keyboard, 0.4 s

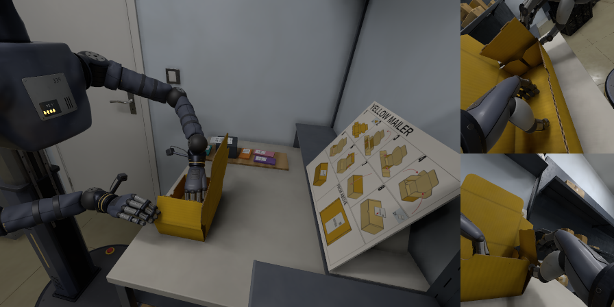R -208 480 490, 87 47 -16, 37 -82 -44, 38, tips 15 26 123, 20 77 125, 4 80 125, -12 81 122, -27 82 109. L -117 547 628, 1 100 -1, -2 1 100, 61, tips 15 -9 124, 21 -84 125, 4 -85 125, -12 -85 121, -28 -87 109. Base. Camera 564, 2 47 88, 100 -4 0

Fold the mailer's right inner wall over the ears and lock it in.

R> d9 r1 w19 i4 q13 j7 z25 thumb 0 -29 3 index 1 13 1 middle 0 5 1 ring 0 2 0 little 0 2 0 L> x16 thumb 0 -1 1
